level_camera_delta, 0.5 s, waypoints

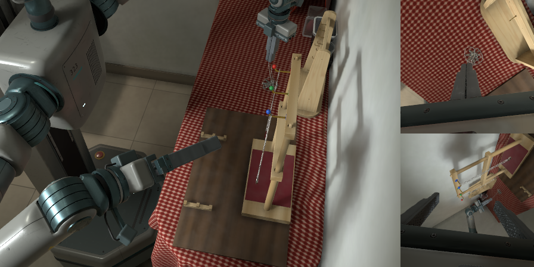R -17 655 437, 73 33 60, -57 78 25, 128. L 245 989 1064, 0 100 0, 70 0 -71, 1. Base. Camera 1113, 0 80 59, 100 0 0

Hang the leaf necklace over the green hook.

R500500500 L499310489500434500502 B500500500
